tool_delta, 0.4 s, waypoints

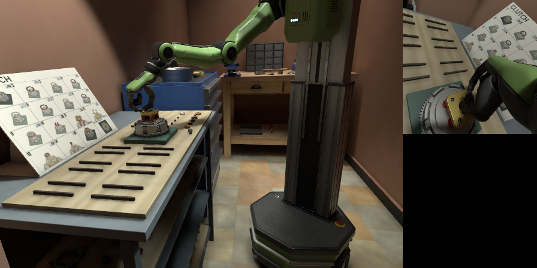R -216 189 857, 0 100 0, -85 0 -52, 1, tips 17 34 107, 20 54 109, 7 45 70, -10 41 63. Base. Camera 1121, -1 31 95, 100 5 0

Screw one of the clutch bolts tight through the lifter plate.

R501500501500500501504t502498499i498506499m500500500r500500500 B500500500
